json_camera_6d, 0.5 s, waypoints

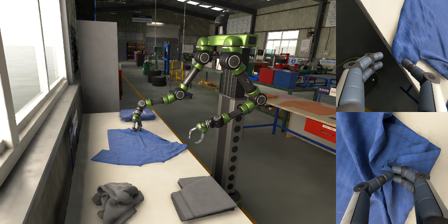R -275 165 1975, -3 96 28, 55 -22 80, 0, tips 0 -5 140, 12 8 143, -12 8 143. L 194 212 1703, -57 82 7, -79 -57 23, 40, tips 0 29 145, 12 -28 146, -12 -28 146. Base. Camera 746, 3 -96 -28
{"right": {"position": [-0.275, 0.165, 1.975], "rotation": [-0.832, -0.182, 0.524, 0.554, -0.220, 0.803], "gripper": 0.000, "thumb": [0.000, -0.005, 0.140], "index": [0.012, 0.008, 0.143], "middle": [-0.012, 0.008, 0.143]}, "left": {"position": [0.194, 0.212, 1.703], "rotation": [-0.224, -0.079, -0.971, -0.789, -0.571, 0.228], "gripper": 0.040, "thumb": [0.000, 0.029, 0.145], "index": [0.012, -0.028, 0.146], "middle": [-0.012, -0.028, 0.146]}, "base": [0.000, 0.000, 0.000]}

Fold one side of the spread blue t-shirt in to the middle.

{"right": {"position": [-0.273, 0.164, 1.977], "rotation": [-0.832, -0.182, 0.524, 0.553, -0.220, 0.803], "gripper": 0.000, "thumb": [0.000, 0.014, 0.129], "index": [0.012, -0.011, 0.135], "middle": [-0.012, -0.011, 0.135]}, "left": {"position": [0.194, 0.212, 1.703], "rotation": [-0.224, -0.079, -0.971, -0.789, -0.571, 0.228], "gripper": 0.040, "thumb": [0.000, 0.029, 0.145], "index": [0.012, -0.028, 0.146], "middle": [-0.012, -0.028, 0.146]}, "base": [0.000, 0.000, 0.000]}
